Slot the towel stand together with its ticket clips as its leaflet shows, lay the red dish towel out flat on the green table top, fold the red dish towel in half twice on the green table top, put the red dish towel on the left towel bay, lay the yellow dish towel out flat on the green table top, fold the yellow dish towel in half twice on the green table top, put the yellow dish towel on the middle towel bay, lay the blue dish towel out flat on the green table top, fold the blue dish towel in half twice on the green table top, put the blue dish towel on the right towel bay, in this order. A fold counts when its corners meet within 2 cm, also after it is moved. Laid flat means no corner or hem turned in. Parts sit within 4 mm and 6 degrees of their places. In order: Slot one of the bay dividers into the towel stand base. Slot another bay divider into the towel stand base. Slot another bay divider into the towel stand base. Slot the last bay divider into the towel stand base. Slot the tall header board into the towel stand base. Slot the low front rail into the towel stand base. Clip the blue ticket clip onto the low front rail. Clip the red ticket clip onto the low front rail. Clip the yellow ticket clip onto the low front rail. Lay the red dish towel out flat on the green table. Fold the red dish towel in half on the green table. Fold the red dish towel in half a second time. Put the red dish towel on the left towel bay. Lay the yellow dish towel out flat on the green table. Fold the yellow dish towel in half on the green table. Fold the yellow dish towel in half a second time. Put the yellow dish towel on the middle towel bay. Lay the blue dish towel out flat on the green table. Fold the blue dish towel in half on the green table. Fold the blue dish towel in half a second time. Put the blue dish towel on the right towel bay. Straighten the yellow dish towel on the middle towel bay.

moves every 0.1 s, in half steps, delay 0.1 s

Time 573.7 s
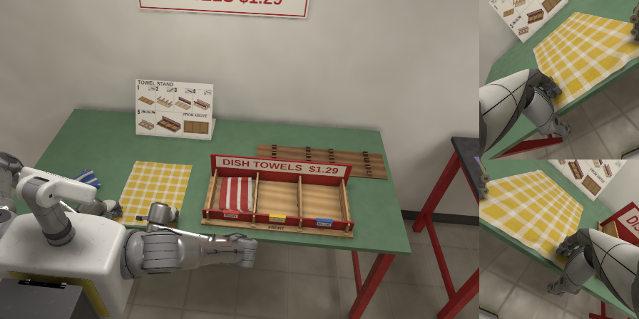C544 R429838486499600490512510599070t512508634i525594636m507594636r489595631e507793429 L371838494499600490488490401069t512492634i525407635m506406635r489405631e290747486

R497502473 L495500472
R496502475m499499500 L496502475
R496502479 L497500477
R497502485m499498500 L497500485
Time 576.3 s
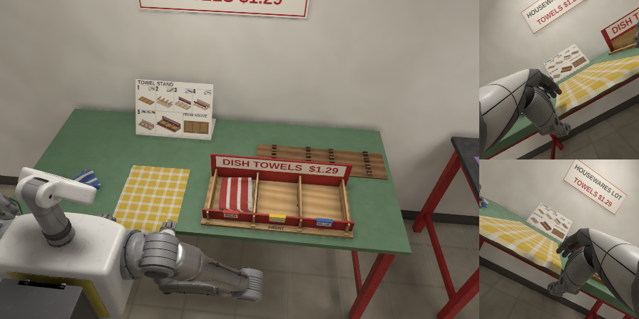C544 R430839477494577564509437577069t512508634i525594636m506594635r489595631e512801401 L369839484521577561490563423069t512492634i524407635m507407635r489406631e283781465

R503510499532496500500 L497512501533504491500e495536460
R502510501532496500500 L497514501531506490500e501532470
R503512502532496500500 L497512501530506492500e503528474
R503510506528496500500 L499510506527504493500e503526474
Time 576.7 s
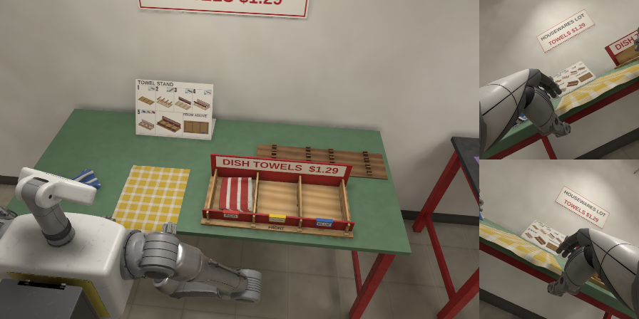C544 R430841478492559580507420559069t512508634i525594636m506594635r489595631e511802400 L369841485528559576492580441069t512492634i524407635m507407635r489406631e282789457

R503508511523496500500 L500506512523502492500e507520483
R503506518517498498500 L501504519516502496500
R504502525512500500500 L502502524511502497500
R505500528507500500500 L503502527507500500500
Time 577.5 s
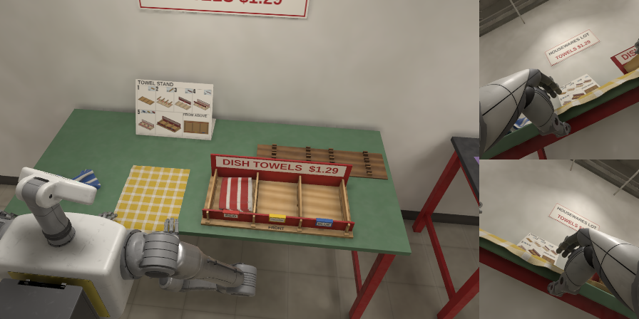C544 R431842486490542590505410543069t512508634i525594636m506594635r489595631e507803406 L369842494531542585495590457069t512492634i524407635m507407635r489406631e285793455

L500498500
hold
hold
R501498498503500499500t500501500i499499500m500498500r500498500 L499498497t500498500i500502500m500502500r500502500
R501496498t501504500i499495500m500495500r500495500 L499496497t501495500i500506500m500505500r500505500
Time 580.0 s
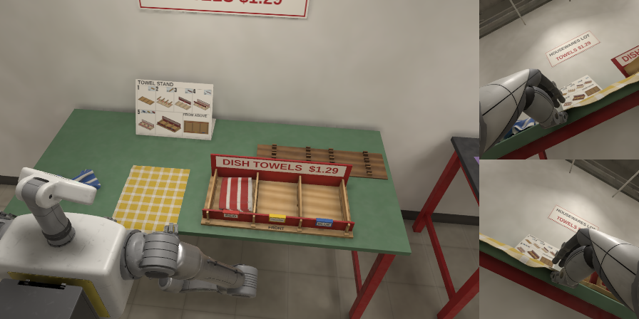C544 R431840484490541591505409542015t515531634i525561636m506563635r489563632e508803405 L369840492531542585495590458017t515469634i524435635m507437636r489436631e284793455

Rt501504500i500494500m500495500r500494500 Li500505500m500505500r500505500
Rt501504500m500495500r500494500 Lt501496501i500505500m500506500r500505500
Rt501505500i500495499m500495500r500494500 Li500505500m500506500r500506500
Rm500495500r500495500 Lt501496501i500505500m500506500r500506500
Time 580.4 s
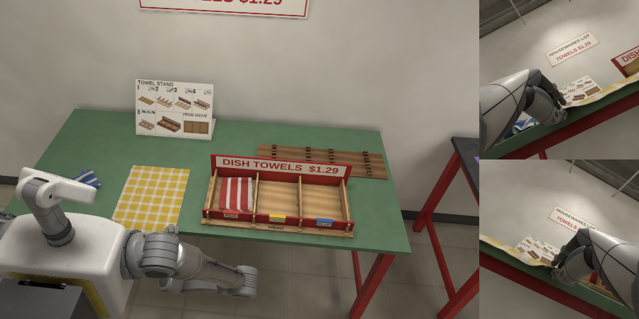C544 R431840484490541591505409542004t516536634i525555636m506557635r489556632e508803405 L369840491531542585495590458006t516464634i524441636m507444636r489442632e284793454

Rt501505500i500497499m500495500 Lt501494500i500505500m500505500r500506500
Rt501505500 Lt501493499i500506499
Rt501506500m500496499 Lt501492499
Rt501507499 Lt501495498i500503499
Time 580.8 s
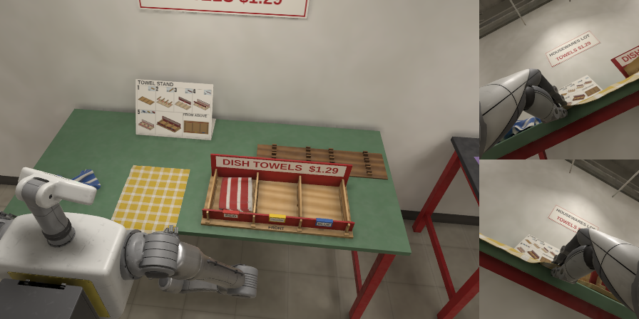C544 R431840484490541591505409542000t516538635i525553635m506555637r489552632e508803405 L369840491531542585495590458000t516463636i525445636m507447637r489449632e284793454

Rt501510497i499496498m500494497 Lt502486496i499506498m499505497
Rt502519494i497491497m500491496 Lt503478493i497510496m499508496
Rt503525490i496487494m499489494 Lt503473490i496513494m499509495
Rt503525491 Lt503474490
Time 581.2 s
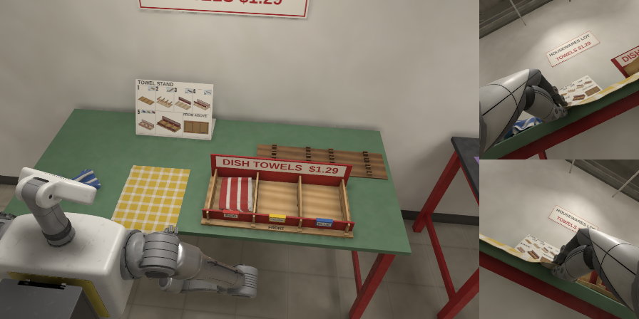C544 R431840484490541591505409542000t517539635i525553635m508555637r489552632e508803405 L369840491531542585495590458000t517461635i525446636m507447637r489449632e284793455

Rt503524490 Lt503475490
Rt503524491 Lt503475490
Rt503524491 Lt503475490
R499498497t503524491 L498498499t503475490
R498494499t503524491 L500494500t503475490e503496506
R499486502t503524491 L501486503t503475490e501492510
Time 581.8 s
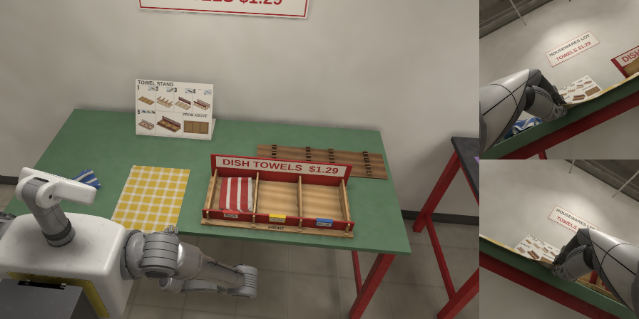C544 R431840484490541591505409542000t517540635i523553635m506555637r489552632e508803405 L369840491531542585495590458000t517460635i524445636m507447637r489449632e284793455

R501476505497500501500t503524491 L500476507497498501500t502478492i498513495m499508496e493484512
R501466510493500500500t503524490 L500464512495498501500t502480493i499511496m499507496e488476514
R501454519487500502500t503524491 L501452522490500501500t502478492i498513495m499508496e484466521
R502448529485500503500t503524491 L502448529486500501500t502485495i498509497m499506497e478456527
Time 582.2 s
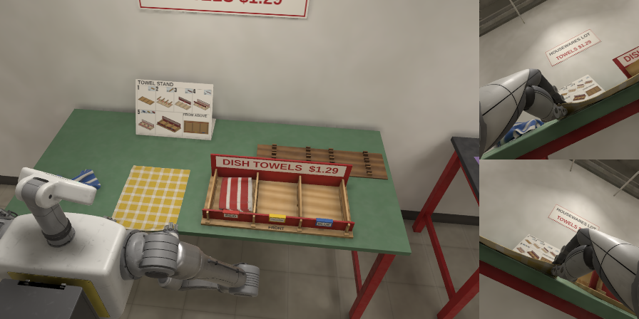C544 R431835485490544589505410544000t517540635i523553635m506553636r489552632e510801405 L369835493531544584495589455000t517460635i525445636m507447637r489449632e283790457

R505442540480500502500t503524491 L505444540480500502500t501487496i498507497m499505497
R507438548475500504500t503524491e526466531 L506440550475500504500t502487496
R507442552472500505500t503524491e522464538 L505442556473500503500t502486496
R507446560470500504500t503523491e516466544 L504446558470500504500t502483495i498507497m500506497
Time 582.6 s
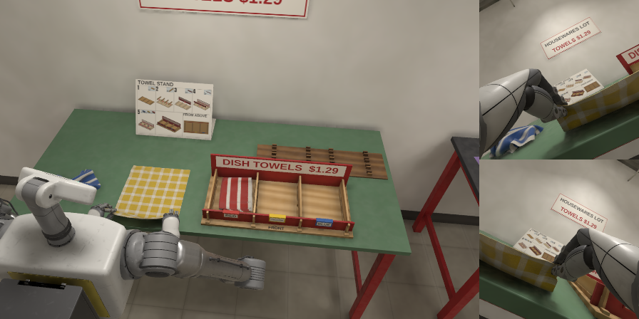C544 R432824494489557581507419558000t517540635i523553635m506553636r489552632e515795410 L370824501530557577493581442000t516461635i525447635m506447637r489449632e277779463

R506454561469500505500t503523491e512464551 L506452561469500505500t502484495
R507458564468500504500t503523491 L506458561468500504500t502482494i498508497
R509460565468500504500t503523491m500492496 L507460564468500504500t502479493i497509496m499507496e493424533
R509464565468500504500t503523491 L507464564468500504500t503477492i497510496m499508496e501422535
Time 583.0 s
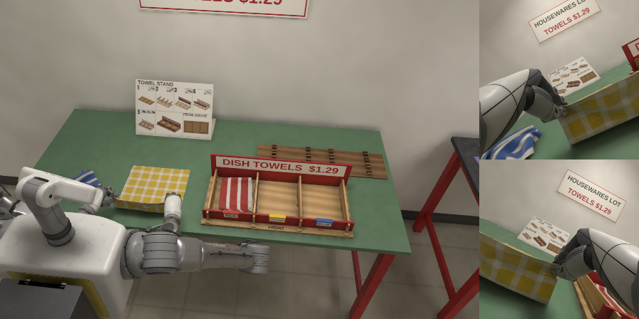C544 R433815507487574566509435575000t517540635i523553635m506553636r489552632e518787420 L371815514528574561491565425000t516462635i526447635m507447637r489449632e274763470

R508470567468500504500t503523491 L506470566468500504500t503475491i496511496e503424532
R506478566466500503500t503523491 L506478566468500504500t503473490i496512495m499509495e509432528
R508486567466502503500t503523491 L506486566468500504500t503473490e516440528
R510496568468502504500t503523491 L506494566468500504500t503474490i497514494e523442529
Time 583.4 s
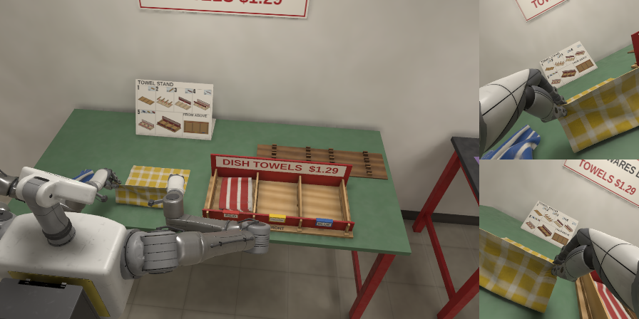C544 R434810521484588545510456589000t517541635i523553635m507553636r489552632e519776435 L372810528526587541489545411000t517460635i525446636m507447637r489449632e274748476

R510502568468500504500t503523491 L505498567468498504500t503475490
R508504567468500504500t503523491 L507502568468498504500t503475490
R508508567468500504500t503523491 L508508567468500504500t503475490
R508512567468500504500t503523491 L507514564469500505500t503475490e555452536
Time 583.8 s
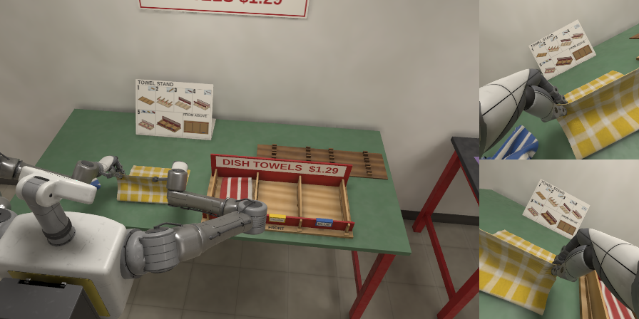C544 R436811535482596522511479597000t517541635i523553635m507553636r489552632e516765447 L373811542523596518489521403000t517459635i527446636m506447636r489449632e280736483

R508520562470502504500t503523491 L505520560471500506500t503475490
R507526560473502503500t503523491e458468554 L505526560472498505500t503476490
R508530558473500503500t503523491 L506528559473498503500t503476490
R508530558475500504500t503523491 L505530556475500504500t503476490
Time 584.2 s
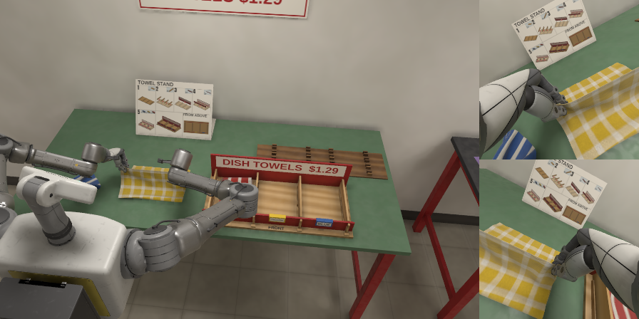C544 R437816548479598500512503599000t517541635i523553635m507553636r489552632e508757459 L374816555520598496488498401000t517459635i527446636m506447636r489449632e292727490

R507530552477500503500t503523491 L504530553476500505500t503476491
R505530547480500502500t503523491 L504528549479498504500t503476491
R505528540483502502500t503523491 L505524540484498504500t503476491
R504526532486502501500t503523491 L504524532486500504500t503476490
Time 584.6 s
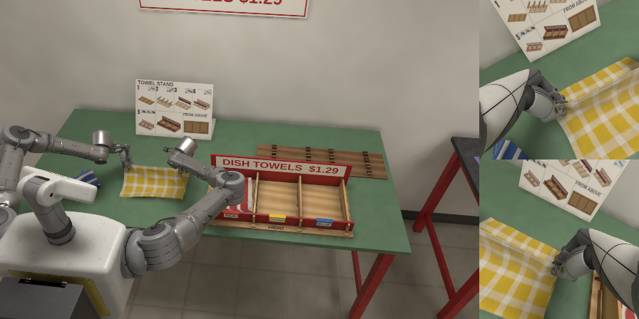C544 R438823560476595482511521597000t517541635i523553635m507553636r489552632e496753469 L375823567519596477488479403000t517459635i527446636m506447637r489449632e309724496

R504522530488500500500t503523491 L504524530487500502500t503476490
R504522530488500500500t503523491 L503524527489500503500t503476490
R505522528489500499500t503523491 L504524525489500503500t503476490
R502518524491500499500t503523491 L501520522489500503500t503476490
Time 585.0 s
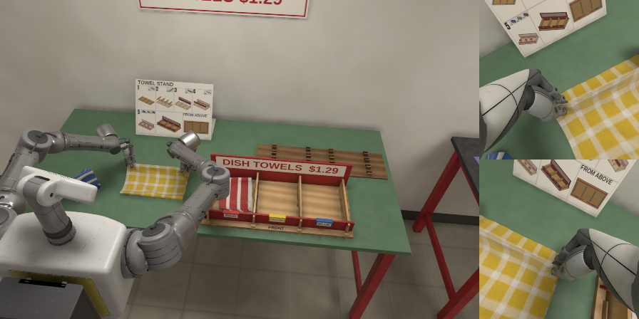C544 R439829567475593471511532594000t517541635i523553635m507553636r489552632e482754475 L376828574517593468489469406000t517459635i528446636m506446637r489449632e321733498

R503514515493500500500t503523491 L501514514t502478492i494512495m500509496
R500506507t503523491 L501508505497500501500t502481493i495511496m500508496
Rt503523491 Lt501487496i496508497m500506497
Rt503523491 Lt501488496
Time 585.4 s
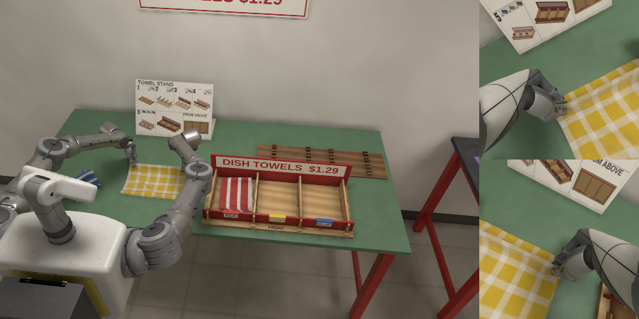C544 R439832572475591466511537592000t517541635i523553635m507553636r489552632e467754480 L377832579517591462489463408000t517459635i525445636m506447637r489449632e332742498

Rt503523491 Lt501488496
Rt503523491 Lt501488496i498508497
Rt503523491 Lt501487496
R500498493t503523491 L499496495t501487496
R501498491t503523491 Lt501487496
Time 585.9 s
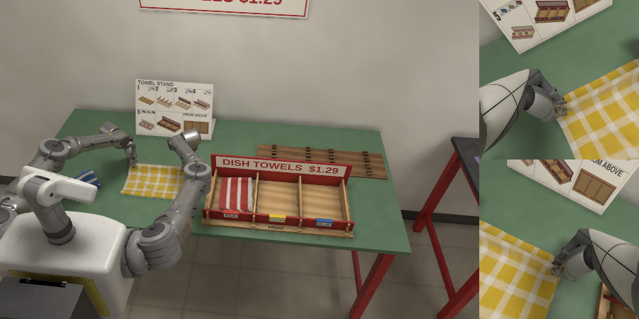C544 R439832572475591467511537592000t517541635i523553635m507553636r489552632e467755480 L377832579517591462489463408000t517459635i526446636m506447637r489449632e332743498

R500496488t503523491 L498494492t501487496
Rt503523491 L499494490t501487496
Rt503523491 Lt501487496
Rt503523491 Lt501487496
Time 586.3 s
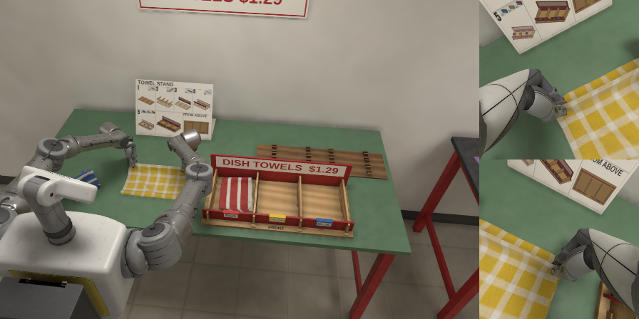C544 R439832571475591467511537592000t517541635i523553635m507553636r489552632e469755479 L377832578517591462489463408000t517459635i526446636m506447637r489449632e331742498

Rt503523491 Lt501487496
Rt503523491 Lt501487496
Rt501515494i500495498m499500498r500507501 L500496496499500502500t500495498i499500500m501498499r499492501
R500496496498502499500t497490500i503520503m500523502r499527503 Lt497516501i502478503m501476502r499473503
Rt494466500i502541502m500541502r500540502 L500496496t494535500i501457502m501458501r500454501
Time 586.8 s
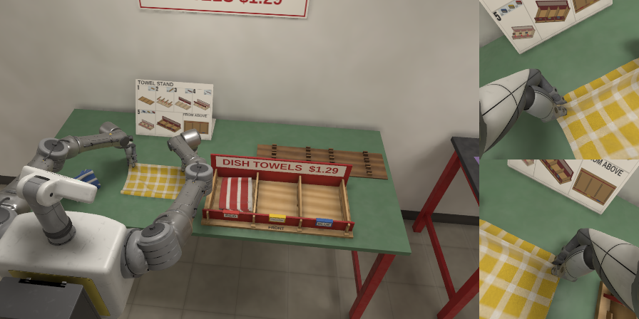C544 R439832571475591466511537592000t517541635i524554635m507554636r489555632e469755479 L377832578516591461489463408000t517460635i525445636m507445636r489445632e332742498

Rt494461500i502544500m500543500r500538499 L499496497500500500500t494537499i502460500m499458499r501464499
R500496496t495468499i499529498 Lt496527498i499472498m499474497
Ri499513497m499512497r500511498 L500494496i498486496m499489497r500489498
R500494496r500506498
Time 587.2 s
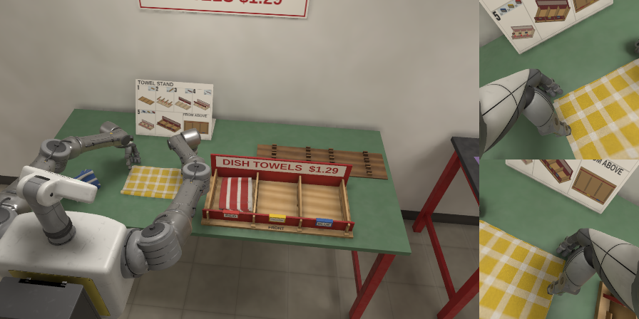C544 R440833572475591466512538592079t511504634i525598636m507599636r489597633e466755480 L377832579516591461489462408077t511496634i526404637m506401636r489405632e334743497

Rr500504499
Ri500501500 L499496495
R499496495 L500496496
L500496496
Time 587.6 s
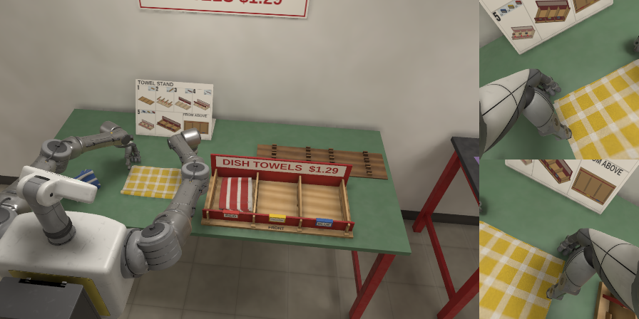C544 R440832572475591466512538592085t510500634i525601635m506601635r489601631e465754480 L377832579516591461489462408084t510499634i525399636m506399635r489398632e335744497

R499496495 L500496496
R501494494
R501494494 L499496495
R501494494
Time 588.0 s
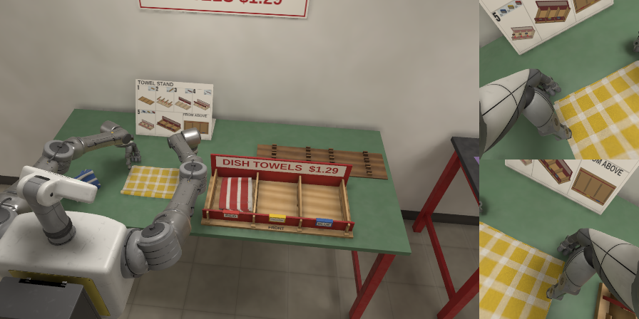C544 R440832573475591466512538592085t510500634i525601635m506601635r489601631e463754480 L377832580516591461489462408084t510499634i525399636m506399635r489398632e337745497

L500494493
R500496493 L500494493
L501496494
R498494492 L500496493
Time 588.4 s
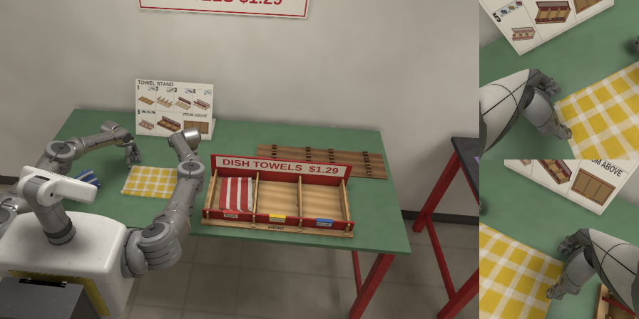C544 R440832574475591466512538592085t510500634i525601635m506601635r489601631e461754481 L377832581516591461489462408084t510499634i525399636m506399635r489398632e338745497

R500494493 L499496495
hold
hold
Re462494506 L498492492
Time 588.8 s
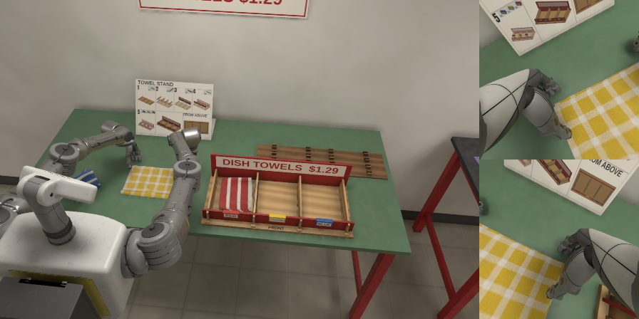C544 R440832574475591466512538592085t510500634i525601635m506601635r489601631e458753481 L377832581516591461489462408084t510499634i525399636m506399635r489398632e342747496

R499494490 L500492493
R499494490 L501498487e531524490
R501496487500500500500e482500503 Le500526496
Re482498503 L497494489e488520500
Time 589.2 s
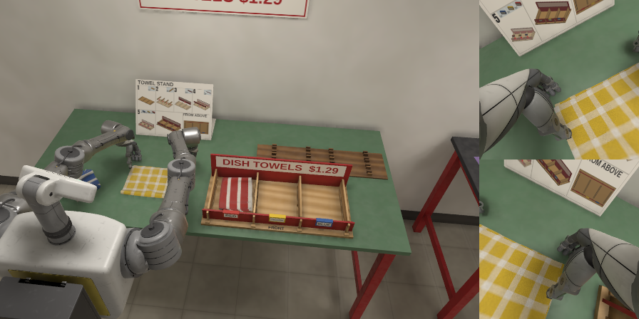C544 R440832575475591466512538592085t510500634i525601635m506601635r489601631e452752482 L377832582516591461489462408084t510499634i525399636m506399635r489398632e347749495

Le493510500
hold
hold
hold
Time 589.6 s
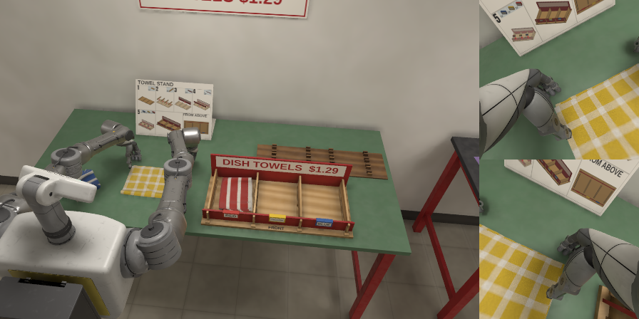C544 R440832575475591466512538592085t510500634i525601635m506601635r489601631e450752482 L377832582516591461489462408084t510499634i525399636m506399635r489398632e345751495

hold
hold
R500492488
R501490489
hold
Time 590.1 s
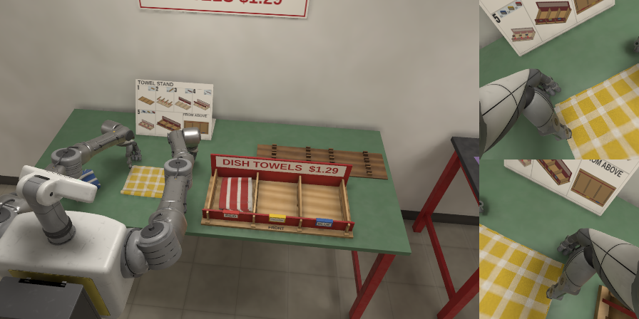C544 R440832575475591466512538592085t510500634i525601635m506601635r489601631e450752482 L377832582516591461489462408084t510499634i525399636m506399635r489398632e345751495

hold
R498494487
hold
R500488493503500499500e523498500 L499490490502500501500e493502500
R498480492506498497500e588488495 L498484487506500501500e444496509
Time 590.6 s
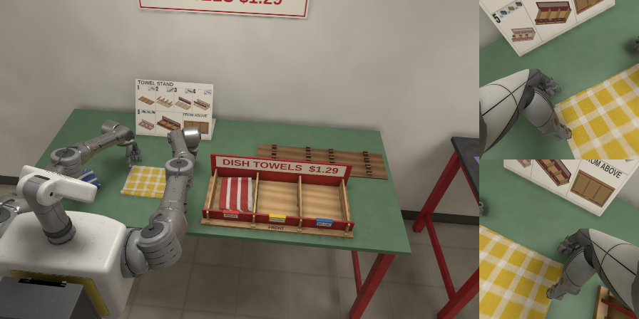C544 R440832575475591466512538592085t510500634i525601635m506601635r489601631e451752482 L377832582516591461489462408084t510499634i525399636m506399635r489398632e344751495

R496480468509498496500e641480484 L496480475510502503500e394484513
R493480443513494494500e642478473 L496474459514502503500
R486474439517490494500 L499470453517502503500
R481476448517482494500 L499474458517502503500
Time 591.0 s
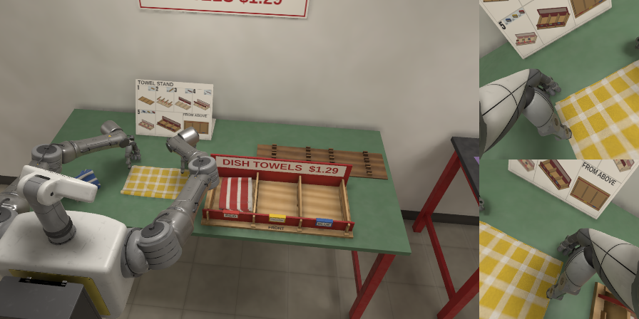C544 R439829571480594471511531594085t510500634i525601635m506601635r489601631e477747479 L377829579513594467489468406084t510499634i525398636m506399635r489398632e323747496

R480484459516476493500 L499484465515502502500
R480492466513472494500 L502494471512502502500
R481494468512470495500 L503498474511502504500
R483496469512470495500 L502496476511502504500e486498497
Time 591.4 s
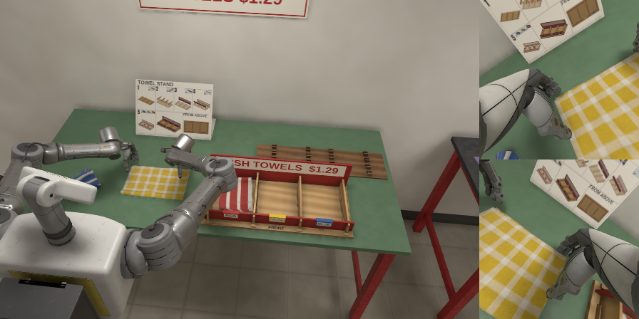C544 R436825562489598481496519598085t510500634i525601635m506601635r489601631e490744474 L377825572510597479489480403084t510499634i525398636m506399635r489398632e310744495

R482496467513470494500 L503496474510502503500e491496499
R482496467513470494500 L502496476510500503500
R483498469510470494500 L502498476510500503500
R484498475510470494500e505494499 L501498478510502503500
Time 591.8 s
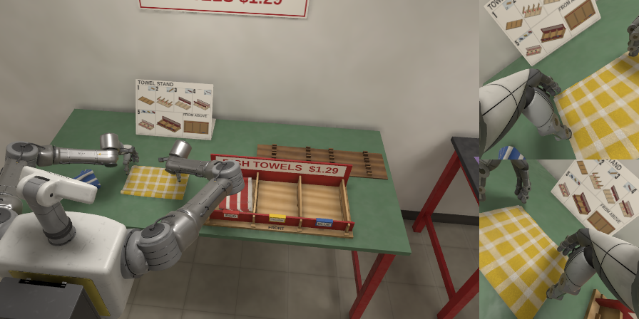C544 R432825556497599489475510596085t510500634i525601635m506601635r489601631e496744472 L378825567507599487489488401084t510499634i525398636m506399635r489398632e306743494

R486498480509470496500 L501500482508502502500
R487498486507468500500 L502502485506500501500e499516497
R491502492503468502500 L502502488505500503500e500522496
R491502495501466503500 L501502491505500503500
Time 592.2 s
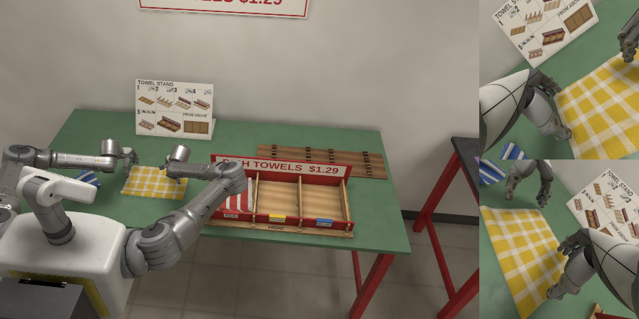C544 R430825552502600496454504589085t510500634i525601635m506601635r489601631e498742470 L379825564505600493488494401084t510499634i525398636m506399635r489398632e303745493

R492502498501466503500 L501504491503500502500
R491502499503468502500 L501504491503500502500
R489500499503468502500 L502502492504500500500
R492500498502468501500 L502502492504500500500
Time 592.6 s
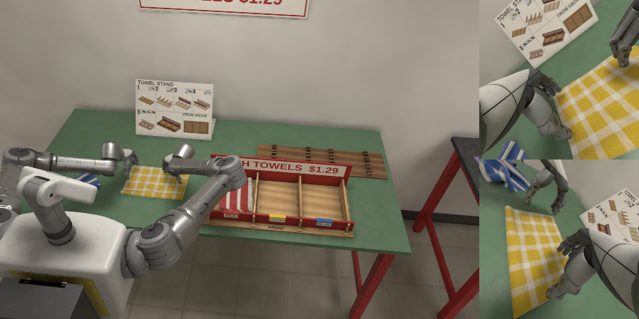C544 R428826552501600498433502574085t510500634i525601635m506601635r489601631e497738472 L379826563502600496488497401084t510499634i525398636m506399635r489398632e302747492

R492500498502466501500 L501502491503500502500
R490502497501466503500 L501504491503500502500
R490502497501466503500 L500502493503500502500
R490504497502466501500 L501504491503500502500
